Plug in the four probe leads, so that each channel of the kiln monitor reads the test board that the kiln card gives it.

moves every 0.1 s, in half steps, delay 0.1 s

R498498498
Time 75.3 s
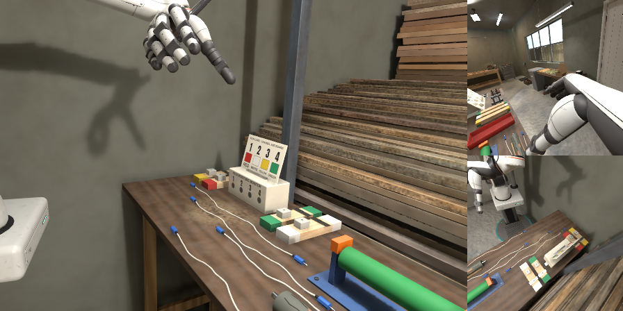C514 R488497410558566453460474412136t521485675i530648677m506649678r482650673l460647646e370457420

Ri499500500m500498500
Ri497500500m500473498r500485502l500497502
Ri494500500m501437479r501441491l502469509
Ri493500499m502422446r502416458l509424494
Rm503443438r503427424l511413455
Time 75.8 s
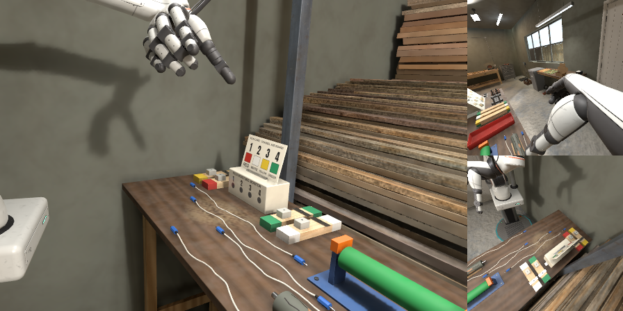C514 R487497410558567453460474412111t521484675i524647677m507586656r483591662l463611655e370457420

Rm502475455r501465432l506443432
Rm501495482r501493463l502483450
Rm500498491l501500480
Rm500500493r501501498l501502494
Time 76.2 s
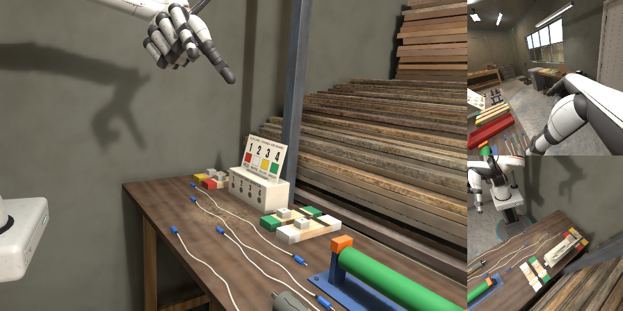C514 R487497410558567453460474412097t521484675i522643678m509562612r485556595l469554590e370457420

Rm500500495 B505501500
Rl500501496 B518502500
B534504500
R508504503 B545505500
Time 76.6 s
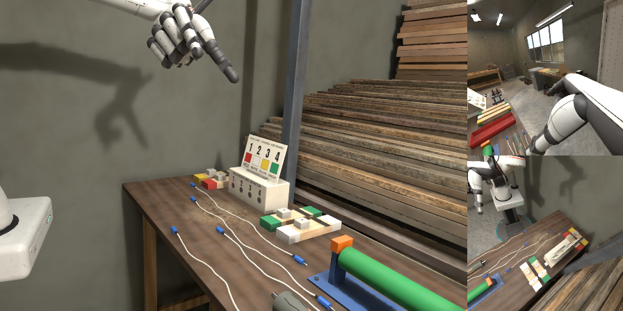C514 R493497412559566454460474412097t521484675i522643678m508562606r486557594l469555585e376457423

B550505500
B545505500
B534504500
B517502500
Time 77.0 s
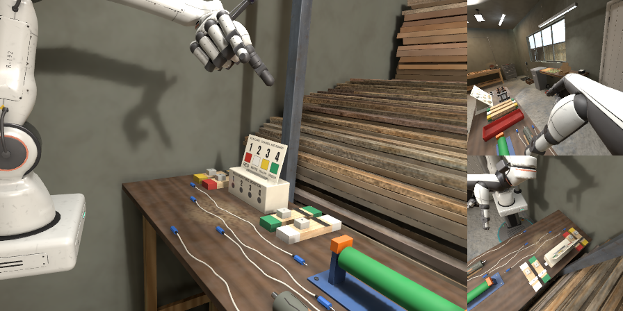C514 R512498422558567453460473412097t521484675i522643678m508562606r486557594l469555585e394457432

hold
hold
hold
hold
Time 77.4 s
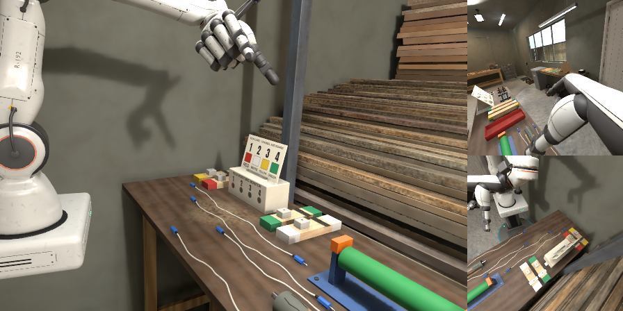C514 R512497421558566453460474412097t521484675i522643678m508562606r486557594l469555585e395457432

hold
hold
hold
R495498509502498500500t500504501i499498500
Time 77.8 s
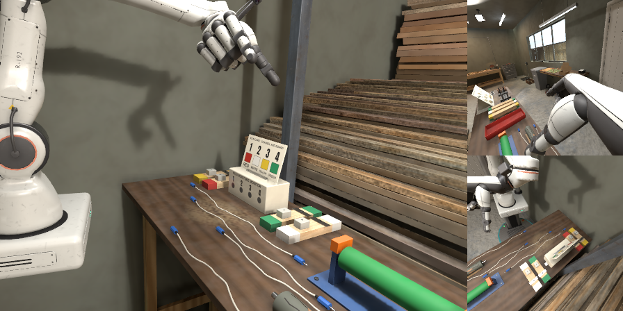C514 R512497422558567453460474412097t521484675i522643678m508562606r486557594l469555585e395457432

R491498523502494502500t500509501i499492500
R481502548503488505500t500514501i500491500
R471508573507482507500t500514501i500493499
R465516588509478509500t500512500i500493499
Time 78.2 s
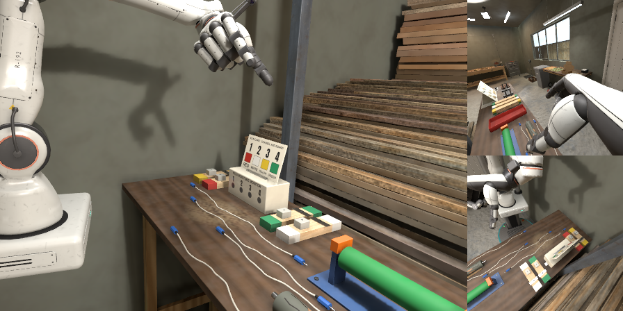C514 R509498432560570460468475409078t522498677i521632678m508562606r486557594l469555585e392456432

R464524596510478512500t500512500i500490500
R465528600511478510500t500511500i500489500
R465530600511478510500t500511500i500489500
R465532600511478510500t500510500i500489499
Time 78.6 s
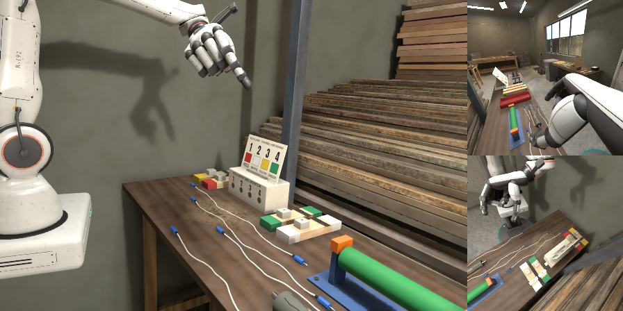C514 R502505455560576474485479403058t522512677i521620678m508562606r486557594l469555585e390456433

R465532600509478509500t500509498i500489492
R466532598509478509500t500509493i501488484
R466534598510478512500t500509486i502488480
R465536600510480512500t501508484i502490486
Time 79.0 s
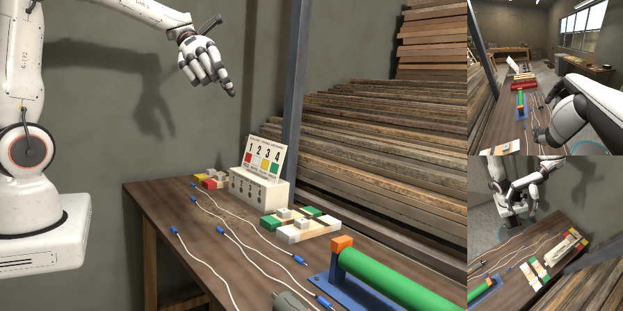C514 R495512478557581488501484401037t522525670i523603663m508562606r486557594l469555585e391457436

R466536598511480510500t500503492i502490494
R466536598511478510500t501506491i501491499
R466534598511478510500t501510494i501488500
R468536598511478510500t502511494i501493500
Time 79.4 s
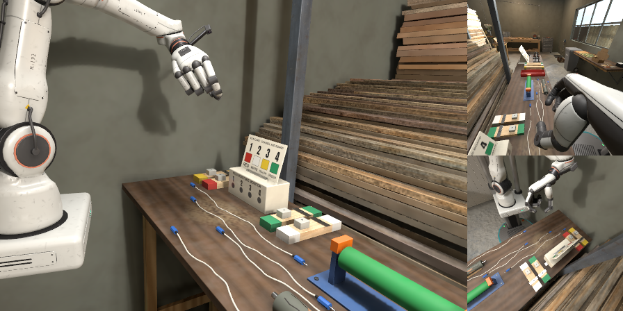C514 R488519497553585499514490401025t523531658i524593657m509562605r486557594l469555585e392458441

R468538598511478510500t501508498i500494500
R468538596511480510500t501505500i500496500
R468538598511480510500t500508500
R468538596511478510500t500499500i500498499
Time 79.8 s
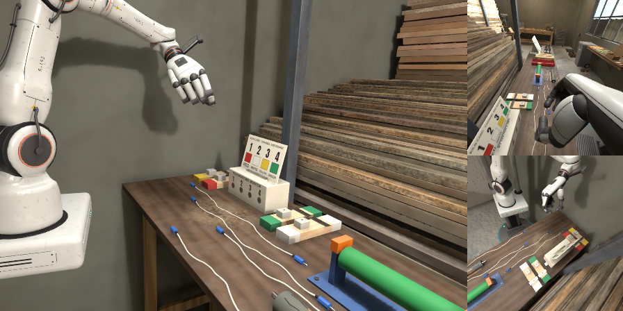C514 R480529523546588513530498405010t524543655i525586657m509562605r486557594l469555585e395460452

R468540594511478510500t501505497i502491496m500500498r500500498l501501498
R470540597511478510500t500500499i500499500m500500501r500500499l501500500
R470540597511478510500t500505500m500500501
R470542595511476510500t500504501r500500501
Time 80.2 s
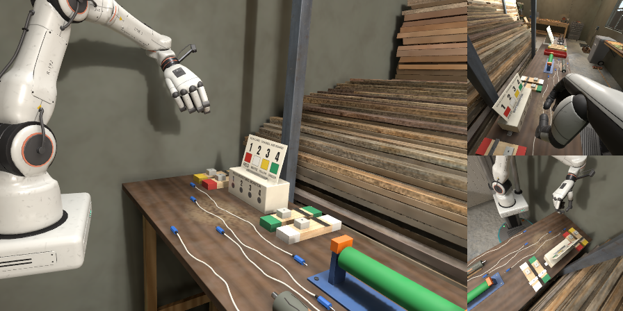C514 R473538545537590524544506410006t524545654i526583657m509562605r486557593l470555585e396464462

R471544593511476510500t501506498i501495497m500500499r500500499l500500499
R474544583511478510500t501512495i502487493m500499495r500500496l500500496
R478540570511480508500t500500501i500501500m499500500r500500501l500501500
R487530547509486505500r500500502l500500501
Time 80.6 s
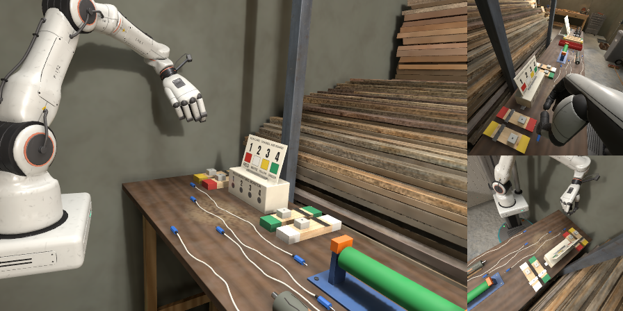C514 R467548564527590535556514419000t525555651i527576653m509561602r486557591l470555582e397469470

R493518523506492503500i499508504
R497506510
hold
Ri500501500
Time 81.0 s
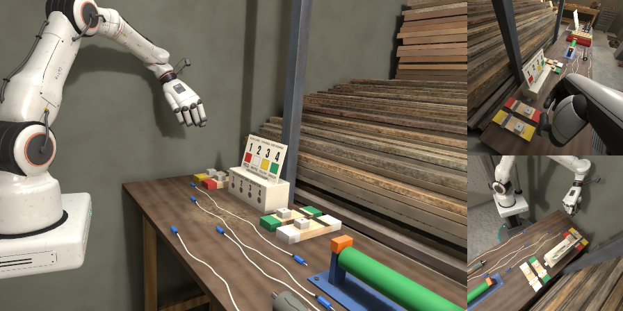C514 R466551568525589537559517421002t525549655i526583657m508562605r486557594l469555584e397470471

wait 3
R499498496
hold
R499496496
hold
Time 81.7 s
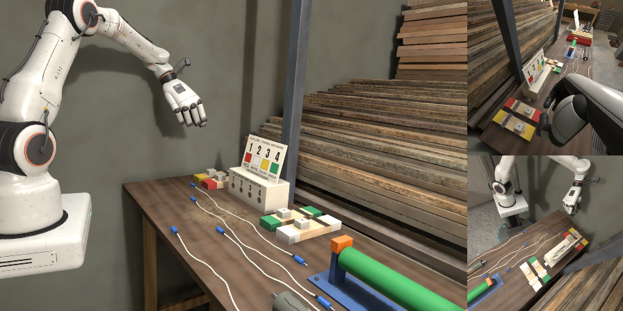C514 R466551568525589538559517421003t525549655i526584656m508562605r486557594l469555584e397469471

hold
hold
R498502498
R498508498e500510500
R499518496e500522500
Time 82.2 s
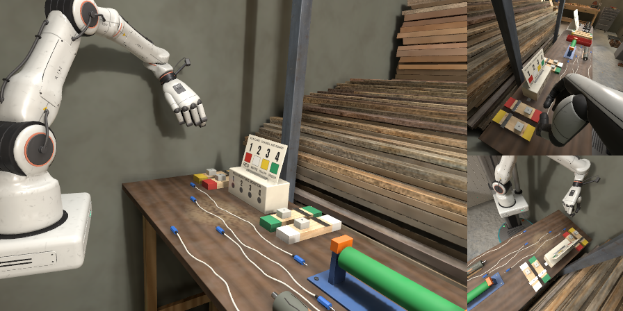C514 R466552568525589538559517421003t525549655i526584656m508562605r486557594l469555584e397470471

R501528496e500532500
R500536498e500538500
R500544498e500542502
R498550498e500544502
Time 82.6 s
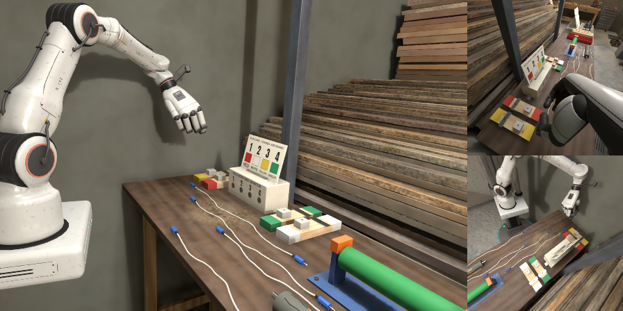C514 R466560568525589538559517421003t525549655i526584656m508562605r486557594l469555584e397478471

R498544498e500542500
R498540498e500542500
R500536498e500540500
R500538498e500540500
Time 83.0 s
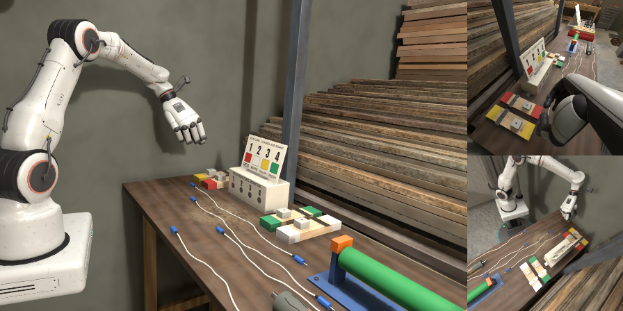C514 R466569568525589538559517421003t525549655i526584656m508562605r486557594l469555584e397485471

R500538498e500540500
R499536496e500540500
R499536496e500540500
R498540498e500542500
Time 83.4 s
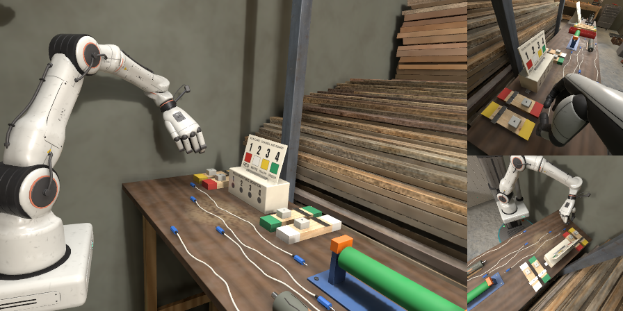C514 R466579568525589538559517421003t525549655i526584656m508562605r486557594l469555584e397495471

R500538498e500542500
R500538498e500542500
R500538498e500542500
R498540498e500542500
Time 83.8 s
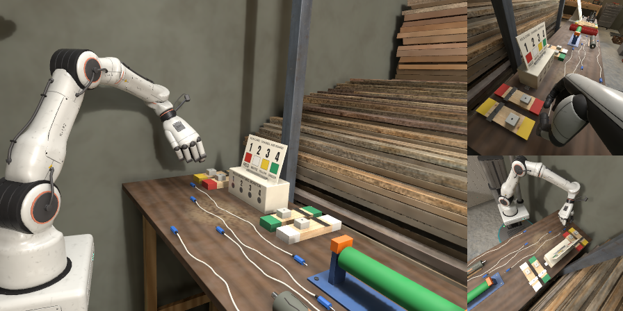C514 R466588568525589538559517421003t525549655i526584656m508562605r486557594l469555584e397505471

R498540498e500542500
R498538498e500542500
R500538498e500542500
R500538498e500542500
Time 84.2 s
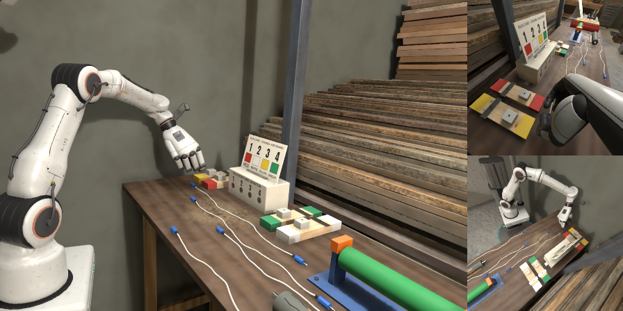C514 R466597568525589538559517421003t525549655i526584656m508562605r486557594l469555584e397514471

R500538498e500542500
R498534498e500540500
R498526498e500538498
R498516498e500528498
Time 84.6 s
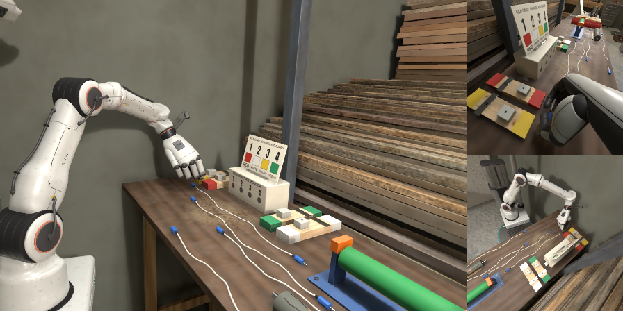C514 R466604568525589538559517421003t525549655i526584656m508562605r486557594l469555584e397520471

hold
R500500498
hold
hold
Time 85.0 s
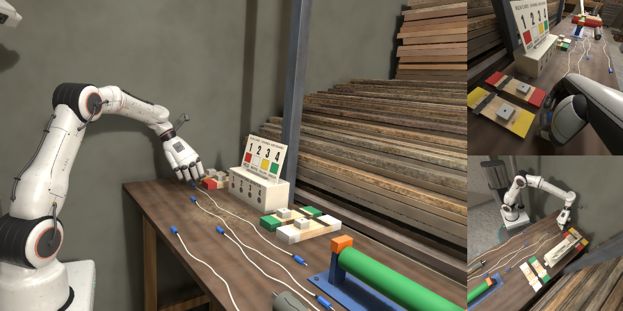C514 R466605568525589538559517421003t525549655i526584656m508562605r486557594l469555584e397524471

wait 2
R500502498500502500500
R503506496
R505508497500502500500
R505506497
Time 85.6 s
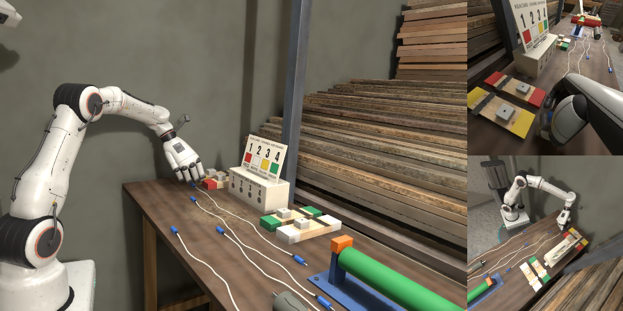C514 R466606568525589537558517421003t525549655i526584656m508562605r486557594l469555584e397524471

R505506497
R505506497
R505506497
R503506496
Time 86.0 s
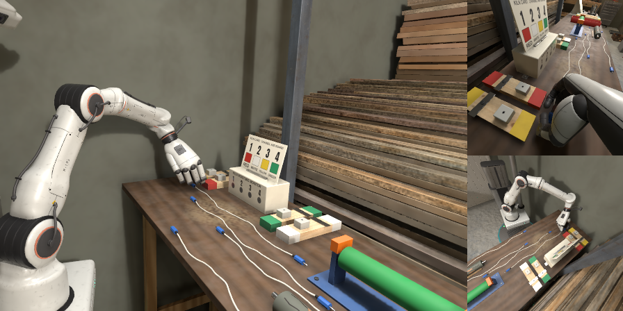C514 R467608568525589537558517420003t525549655i526584656m508562605r486557594l469555584e398525472

R503506496
R505506497
R502508498
R500508498
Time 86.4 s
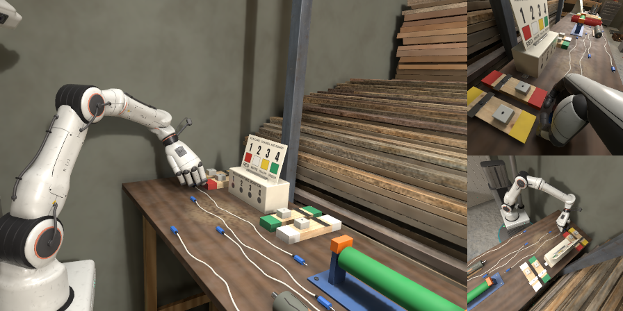C514 R468610567525589537558517420003t525549655i526584656m508562605r486557594l469555584e398525472

R498508498
R500508498500500500500
R500510498
R500510498
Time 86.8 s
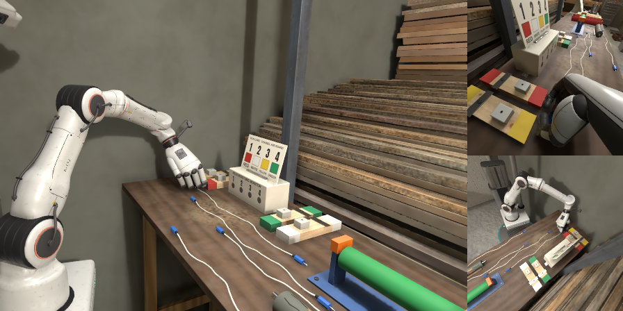C514 R468612567525590537558517420003t525549655i526584656m508562605r486557594l469555584e398525473

R498510498
R498498498
hold
hold
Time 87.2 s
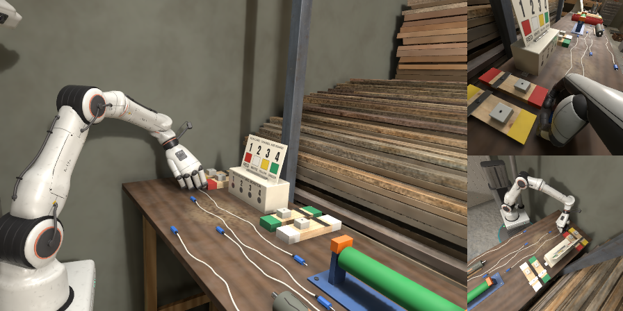C514 R468613567525590537558517420003t525549655i526584656m508562605r486557594l469555584e398525473

hold
Ri499500501
hold
R497498495
R489496492
R480496487
R472496482i499501500
